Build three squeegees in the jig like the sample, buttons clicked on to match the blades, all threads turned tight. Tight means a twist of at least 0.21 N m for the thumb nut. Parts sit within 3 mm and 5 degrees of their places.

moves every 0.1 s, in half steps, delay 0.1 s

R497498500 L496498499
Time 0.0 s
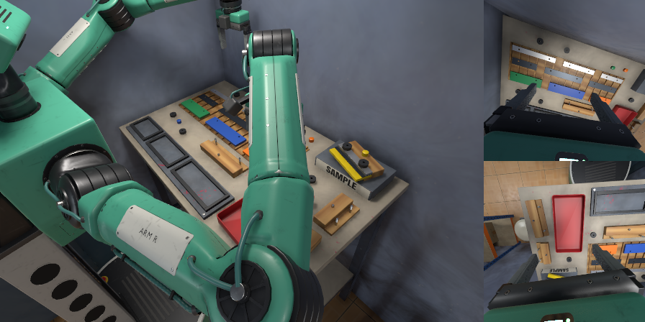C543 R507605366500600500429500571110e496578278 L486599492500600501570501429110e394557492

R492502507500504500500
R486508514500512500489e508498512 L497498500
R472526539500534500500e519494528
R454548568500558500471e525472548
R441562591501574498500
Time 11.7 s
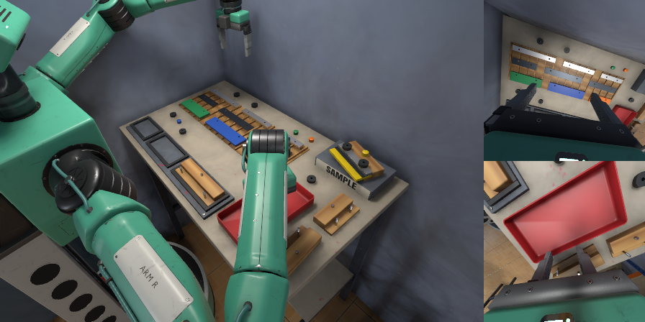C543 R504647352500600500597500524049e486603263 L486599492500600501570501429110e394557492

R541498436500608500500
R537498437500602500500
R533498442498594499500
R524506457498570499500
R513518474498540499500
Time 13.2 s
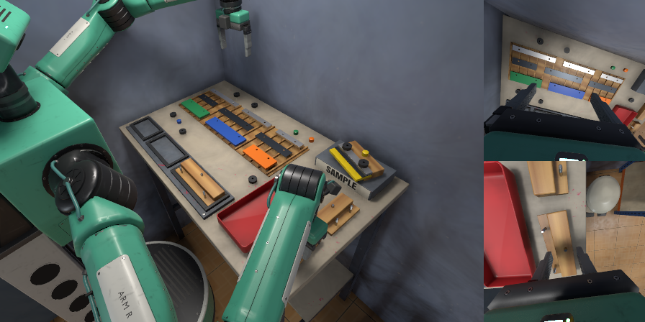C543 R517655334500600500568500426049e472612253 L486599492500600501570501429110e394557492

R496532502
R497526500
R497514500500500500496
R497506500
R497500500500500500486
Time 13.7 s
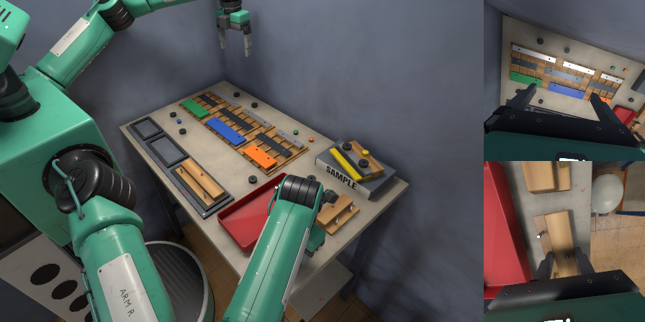C543 R516662335500600500568500426045e471611253 L486599492500600501570501429110e394557492

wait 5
R497496500
hold
hold
R497480500
R497460500e506506505
R496432502e513506510
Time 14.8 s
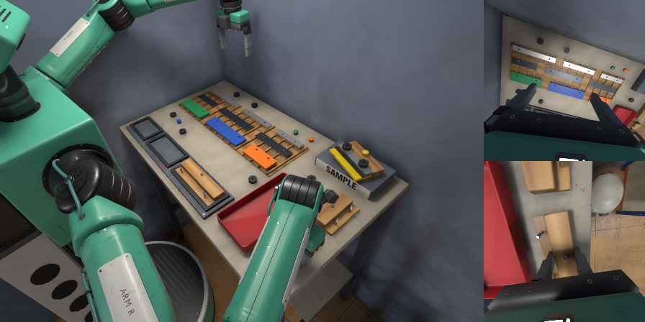C543 R516660335500600500568500426040e472612253 L486599492500600501570501429110e394557492

R492412507500498500500e522496515
R474426530500490500500e532486521
R454456555500480500500
R434480580500470500500
R419492599500462500500
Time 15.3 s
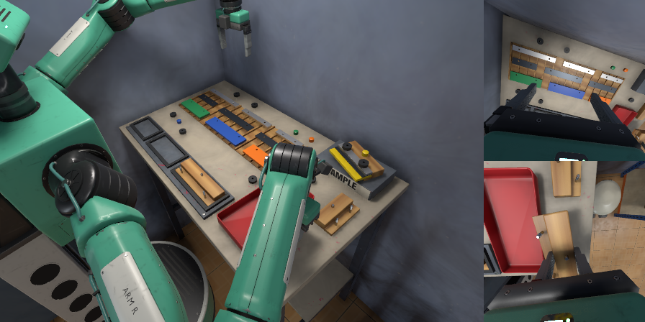C543 R511644341500600500573500432040e477610257 L486599492500600501570501429110e394557492

R411496606500460500500
R411498606502460501500
R411498606502460501500
R408498606502460501500e586430620
R408498606502460501500e580426637
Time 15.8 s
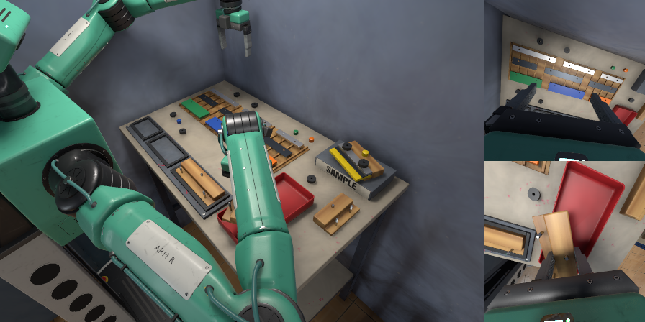C543 R489644368500600500593500463040e498596276 L486599492500600501570501429110e394557492

R408496606502460501500e570430653
R407496605502460501500e555438672
R407498605502460501500e540446678
R405498603502460501500e522456681
R405498603502460501500e504464682
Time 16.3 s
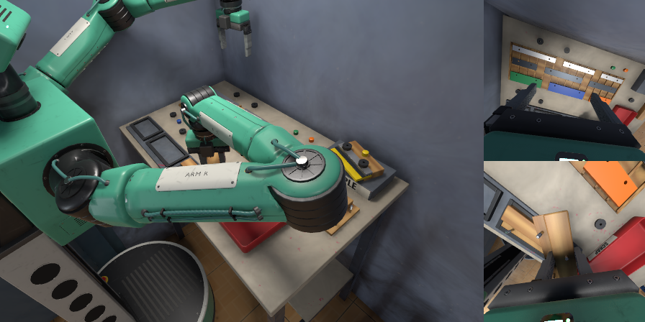C543 R464644396500600499600500499040e515577320 L486599492500600501570501429110e394557492

R404498602502460501500e489474678
R402496604502460501500e474482671
R402498604502460501500e460490663
R404498602502460501500e450498649
R406498596502462501500e444504634
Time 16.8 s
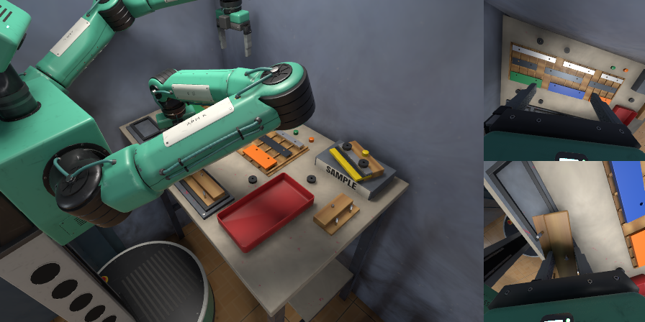C543 R436644425500600499592501540040e507569375 L486599492500600501570501429110e394557492

R415502588503464500500e442510618
R438520565503474500500e460520583
R462538539502484501500e476530553
R484542518e492530527
R496534505e498522512
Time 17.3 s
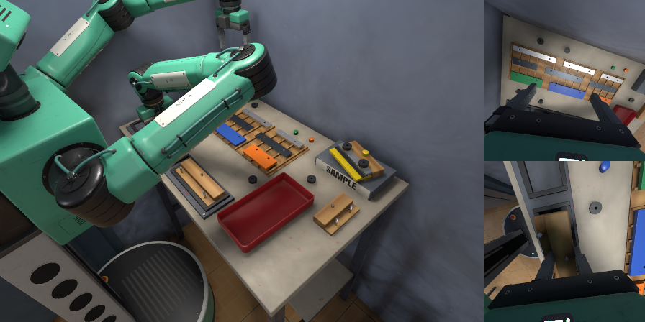C543 R420648442500600499580501560040e497573395 L486599492500600501570501429110e394557492

R500518500
hold
hold
hold
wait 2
R501498498
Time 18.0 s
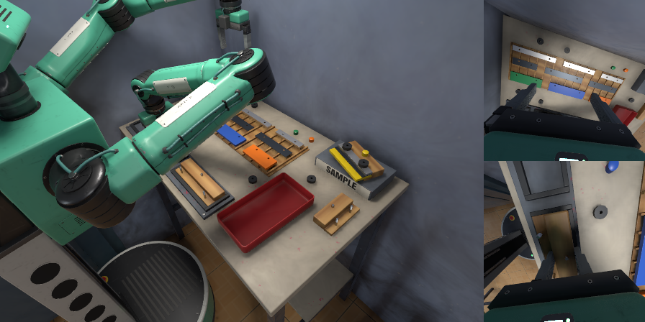C543 R419653443500600499579501561040e496575397 L486599492500600501570501429110e394557492

R501500498
R500500497
hold
hold
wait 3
R501502498502500494500
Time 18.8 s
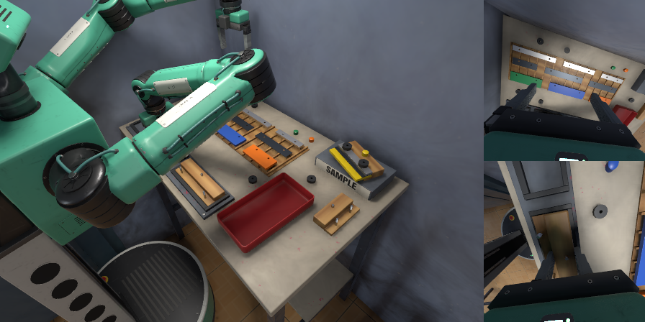C543 R420654443500600499579501561040e496576396 L486599492500600501570501429110e394557492

R503506500503498490500
R500508500502498488500
R497506498503500490500
R493504499
R491502498
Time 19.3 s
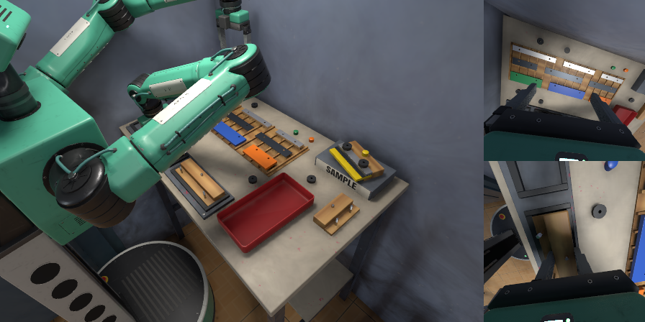C543 R420656443508600502579492561040e493574400 L486599492500600501570501429110e394557492

R493504499499500502500
R498508499499500504500
R501514498497500510500
R501514498496500515500
R501508498497500510500
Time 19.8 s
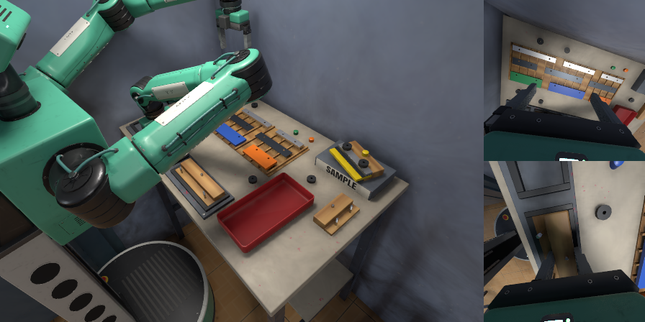C543 R419659443503600500579498561040e494577399 L486599492500600501570501429110e394557492

hold
hold
hold
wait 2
R498500499500500500510
R498500499500500500509
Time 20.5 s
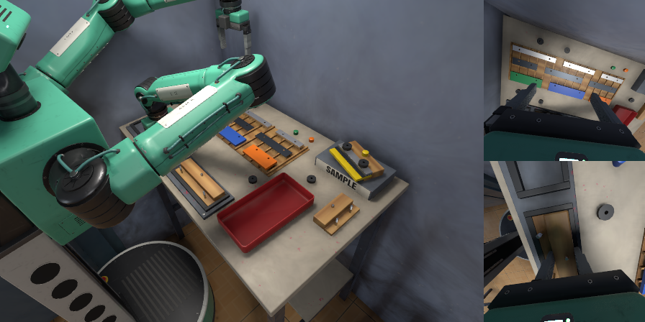C543 R420659443500600499579501561040e496579398 L486599492500600501570501429110e394557492

hold
hold
R498496499
R498484499
R501468498
R511446499500504500500
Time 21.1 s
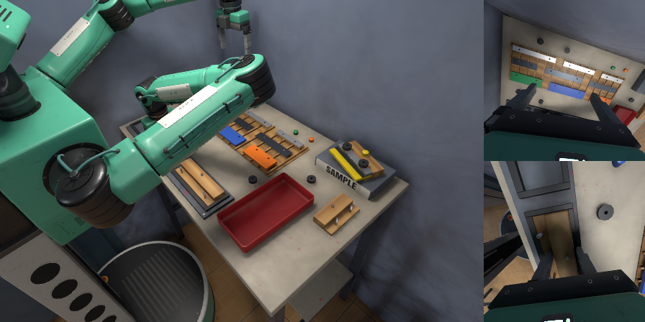C543 R420657443499600499579501561049e497578397 L486599492500600501570501429110e394557492

R530434501500508500503
R569448504500518500500
R605468507500526500505e544488422
R626480506500532500500
R632482508500534500503
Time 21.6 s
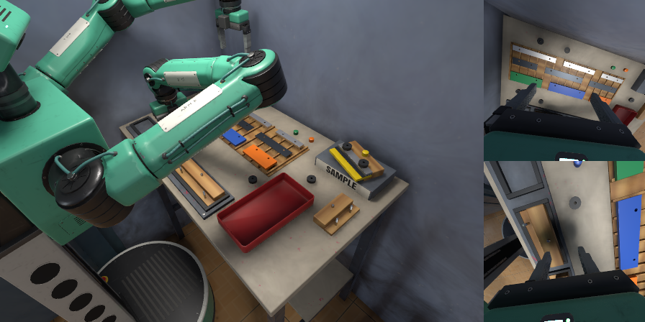C543 R434646444499600499586501551055e503573385 L486599492500600501570501429110e394557492

R632482508500534497500
R632482508500534497500
R632480508501532498500
R632480508501532498500e515504453
R625482507500532497500e508500468
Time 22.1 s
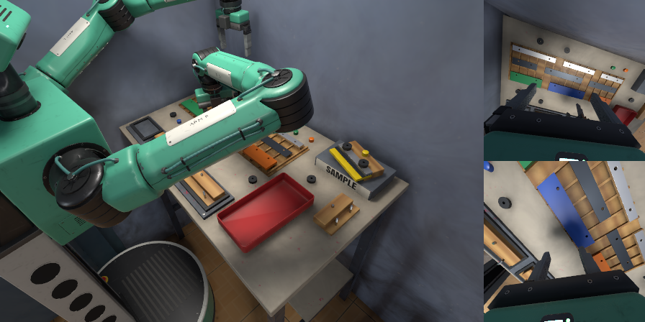C543 R474640447499600500598501518058e513574362 L486599492500600501570501429110e394557492

R612484507500530497503e505504481
R576488507500520500500e503504490
R540494504500510500500e501504498
R513496500500504497500
R500498500
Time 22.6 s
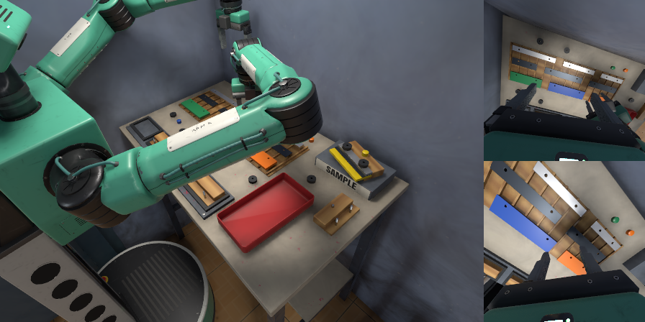C543 R496638449499600500600501499061e514574358 L486599492500600501570501429110e394557492

hold
hold
R497498500
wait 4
R494498501
hold
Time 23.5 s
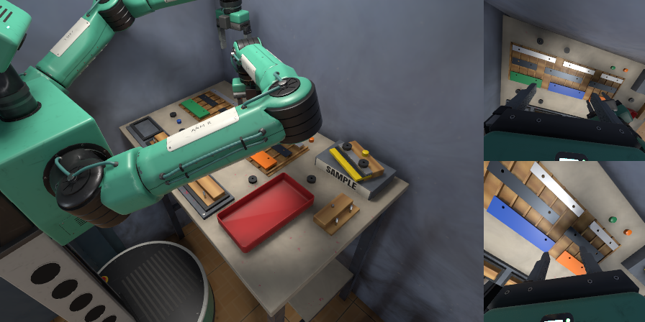C543 R496638449500600500600500499061e514574358 L486599492500600501570501429110e394557492

hold
hold
B500497496
B501487485
B501473469
B501460454
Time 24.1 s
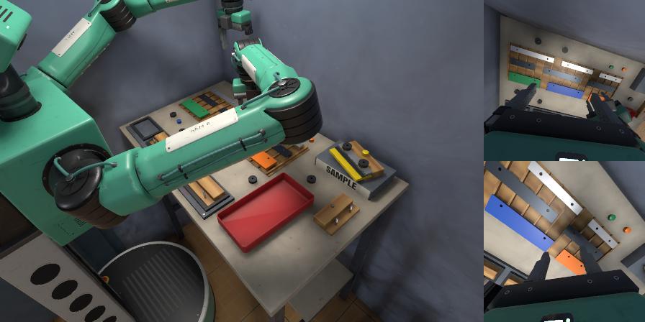C543 R498637446500600499600500497061e515574354 L489599489500600500569500427110e398557490

B500450442
B500443435
B500441433
B500443434
B500449440
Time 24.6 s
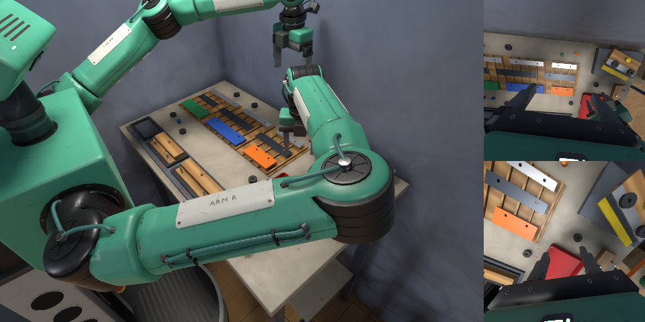C543 R531638393500600500597500475061e526574301 L531599437500600501551501414110e441557459

B500457449
B500468462
B500482479
B502492490
R495496509 B506490486
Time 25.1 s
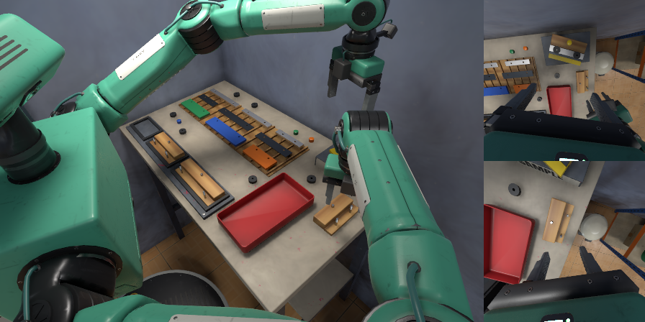C543 R546638349499600500591501459061e526574260 L554599392500600502536501407110e468557431

B511478471
B516465456
B520455444
B523449436
B523446432
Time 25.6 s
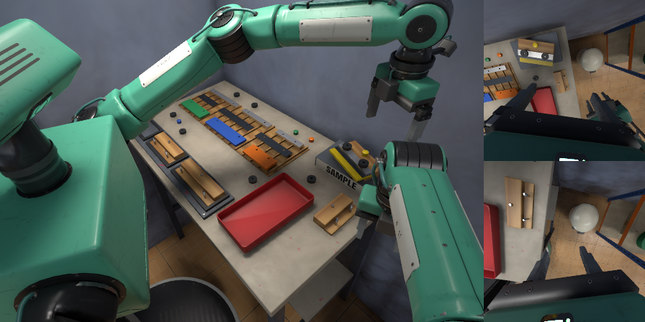C543 R559638319500600500585500448061e527574232 L572599361500600501524500403110e492557408

B522448434
B521453439
B518460448
B513470461
B508483477
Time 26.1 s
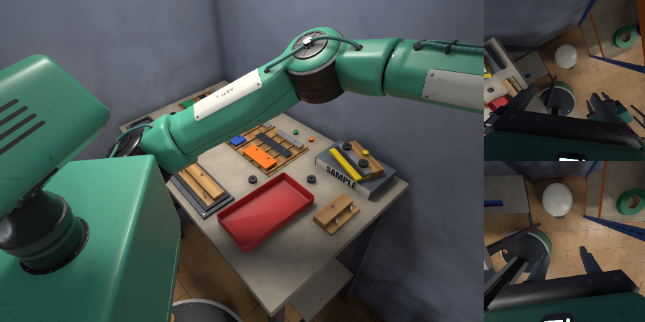C543 R571638254499600500570501428061e518574176 L594599292500600501499501400110e530557356

hold
hold
hold
hold
hold
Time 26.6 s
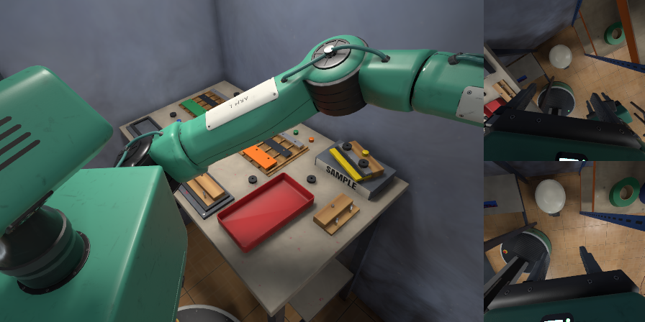C543 R571637250500600500568500427061e517574173 L595598287501600500497500400110e531557353

hold
hold
hold
L493504512500498500500
L484512523500494500495
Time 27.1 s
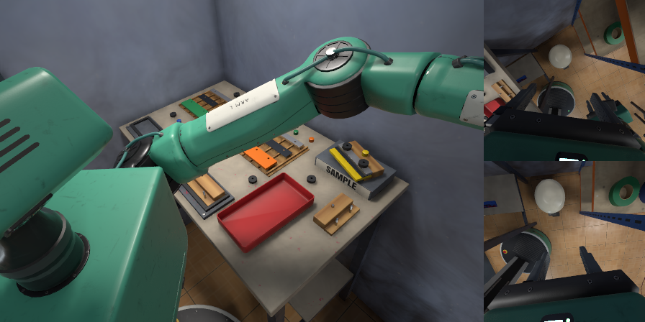C543 R571637249500600500568500427061e517574173 L595599286501600501497501400110e532557353

L466530552500488500500
L451544581500480500482
L442554599500476500500e481506620
L438558604500476500486e471508623
L435560604499474502500e468514618
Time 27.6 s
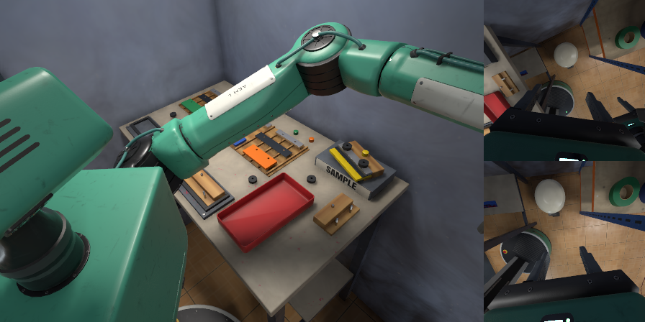C543 R571637249500600500568500427061e517574173 L586608301501600501511501401091e529558375

L436560603499474502486e463520611
L436560603500474500500e458524604
L436560603500474500487e452526599
L436560603500474503500e447530596
L436560603500474503500e442534592
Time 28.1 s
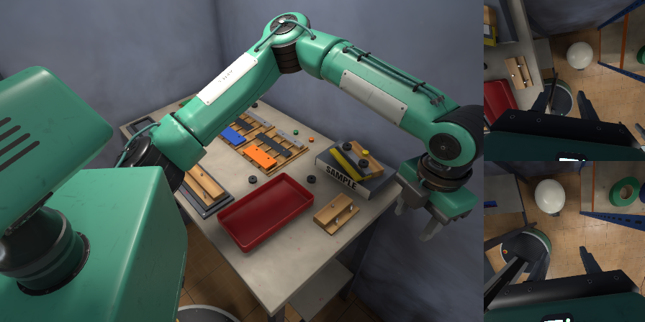C543 R571637249500600500568500427061e517574173 L567627332501600500537500407050e513564412

R498498499 L436560603500474500500e435536589
L438558601500476500500
L441556596502476501500
L447552586502478501500
L462546557502486501500
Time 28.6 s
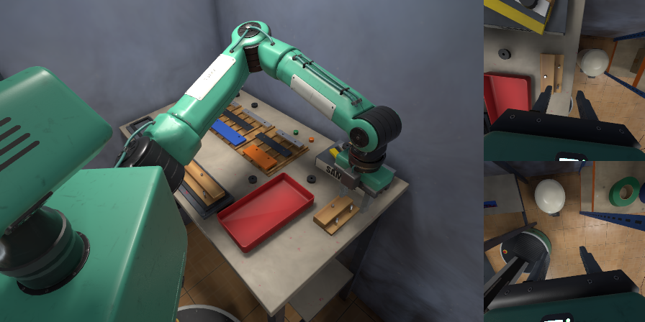C543 R571637249500600500568500427061e517574173 L552642357501600500556499417050e497573431

L479540529500492500500
L491534511
L496524502
L498512499
hold
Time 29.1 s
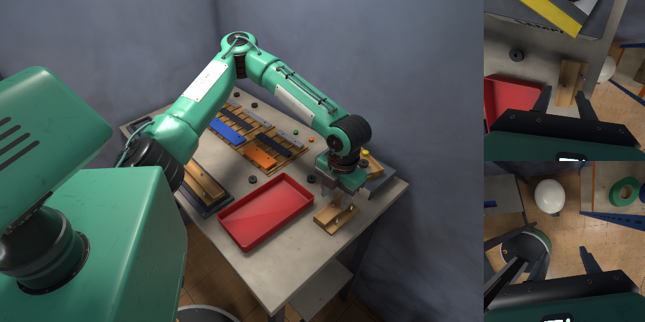C543 R571637249500600500568500427061e517574173 L547653365501600500562499421050e490580438

hold
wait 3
L498496496
Le508492493
hold
hold
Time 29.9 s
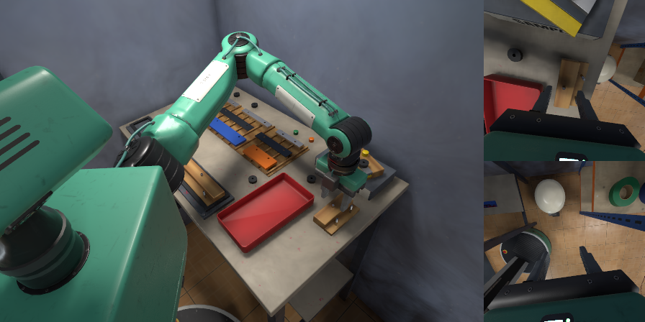C543 R571637249500600500568500427061e517574173 L547653365501600500562499421050e491579437

hold
L498512499
L500524497
L501530498
L501530498
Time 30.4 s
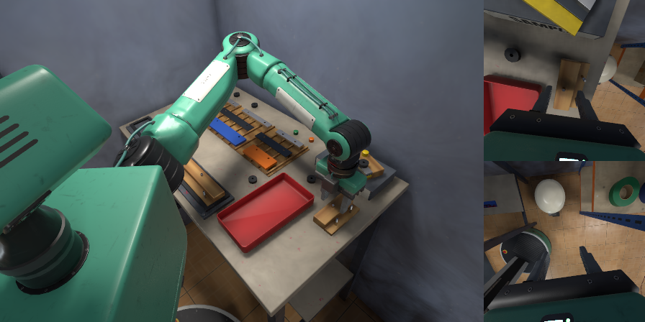C543 R571637249500600500568500427061e517574173 L547656365501600500562499421050e491580437

L500522497
L497512498500502500494
hold
L497500500500500500486
hold
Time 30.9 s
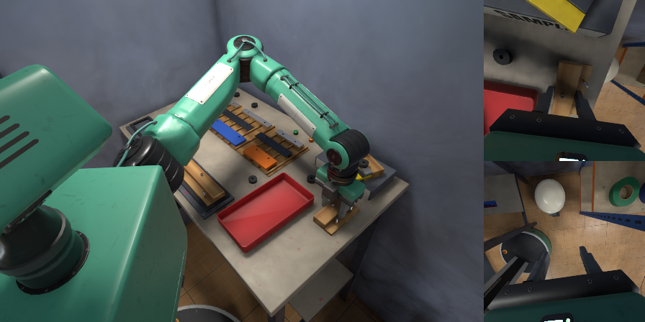C543 R571637249500600500568500427061e517574173 L547662365501600500561499421039e493582436

hold
L498498499
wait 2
L498486499
L498466499
L498426499e491474498
L497394500e483460499
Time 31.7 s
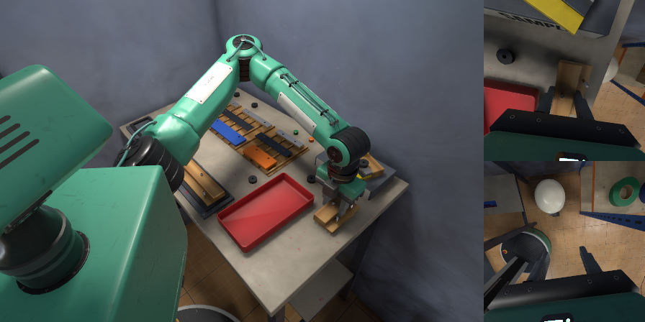C543 R571637249500600500568500427061e517574173 L547657365500600500561500421039e491580437

L493388505501504498500
L485406516500512500500
L465442547500532500500
L446476577500552500500
L432494599500564500500
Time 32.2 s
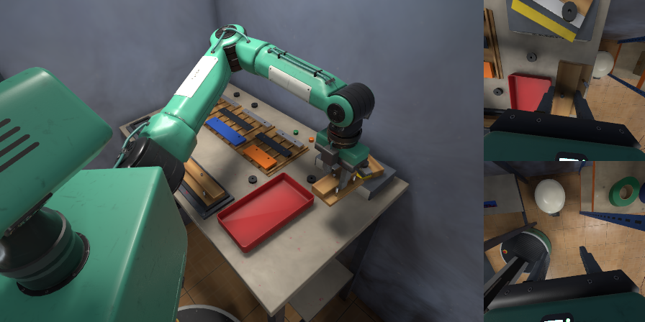C543 R571637249499600500568500427061e517574173 L544635370501600500551499414039e482577441

L424498608500570500500
L422498611500574500500
L422498611503574500500
L422498611503574500500
L422498611503574500500e392594498
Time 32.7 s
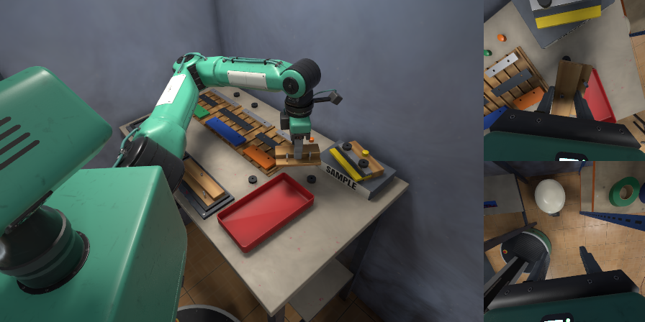C543 R571637249500600500568500427061e517574173 L522634402502600500482500402039e443604453

L423500610501574498500e398584488
L423500610500574500500e396554483
L422500611502574501500e392518481
L423498613503574500500e395492478
L426498610504572498500e402472476
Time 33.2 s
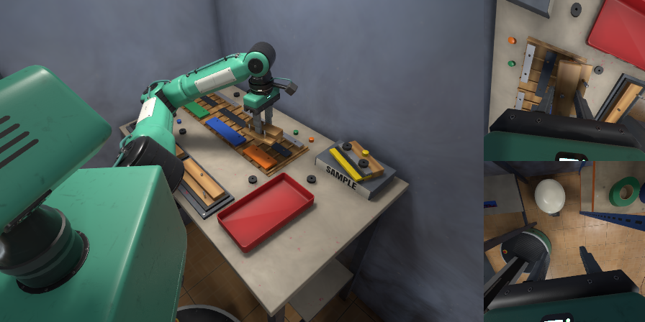C543 R571637249500600500568500427061e517574173 L503634429501600499427500431039e419617449

L430498600504566498500e410456475
L450502573503548500500e434454481
L471506543503528500500e462460487
L488512518501512498500e478470493
L495514506500504500500e490480497
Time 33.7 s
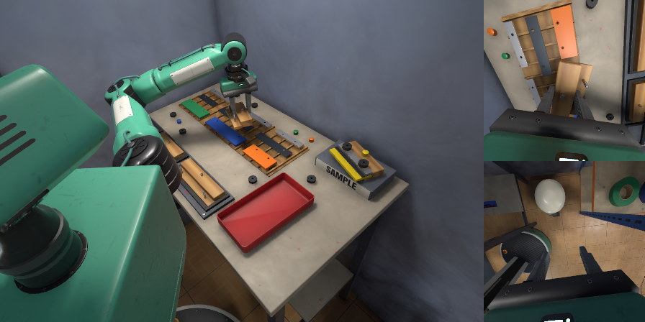C543 R571637249500600500568500427061e517574173 L487635451501600500403501475039e399608443

hold
hold
hold
hold
B500500508
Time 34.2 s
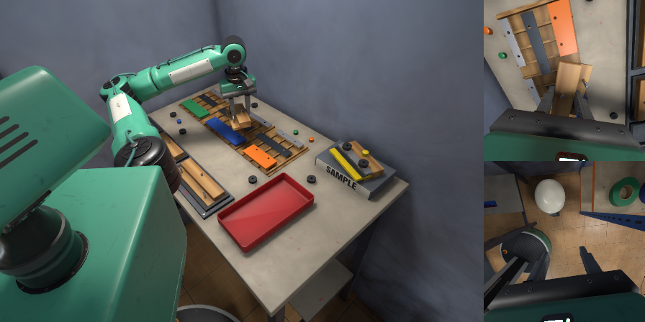C543 R571637249500600500568500427061e517575173 L487638452501600500403501477039e397606442

B500500523
B500500539
B500500552
B500500561
B500500567
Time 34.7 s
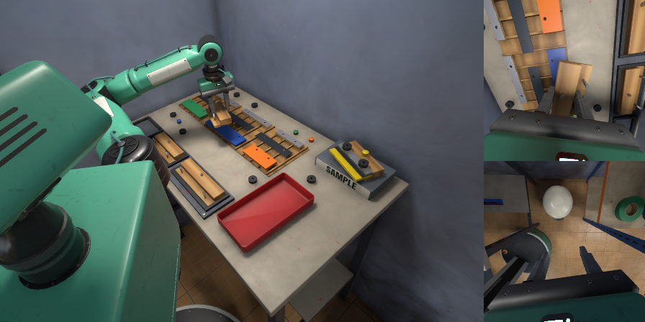C543 R576637273500600500579500438061e535575190 L461638461501600500407501462039e373606437

B501500569
B501500566
B500500559
B500501548
B500501534
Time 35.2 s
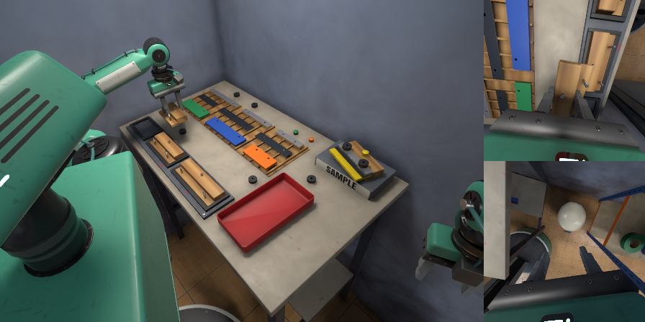C543 R576637309500600499591500458061e555575219 L421638465501600500419501442039e341606422

B500500518
hold
hold
hold
hold
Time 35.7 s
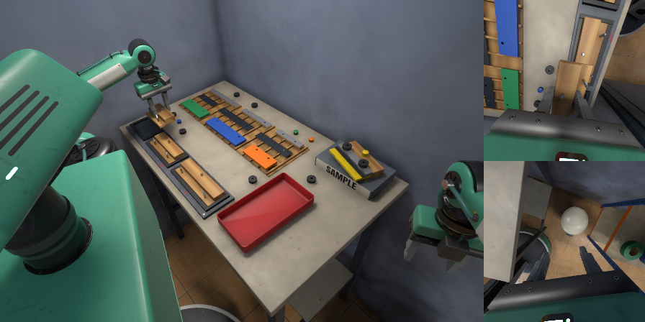C543 R575637314500600500592500461061e557575223 L416637465501600500420501439039e337606419

hold
hold
hold
L490498503
L478504511e490482490
L450512527e479456475
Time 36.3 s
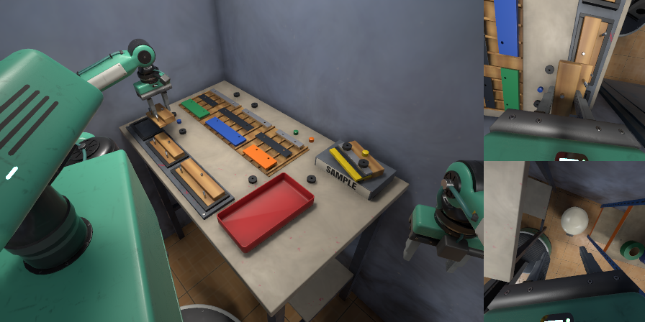C543 R575637314500600500592500461061e557575223 L414638466501600500420501439039e336604418

Re500500503 L425516543e473452466
L415520550503498500500
L417526549
L441538535
L468550518502500501500
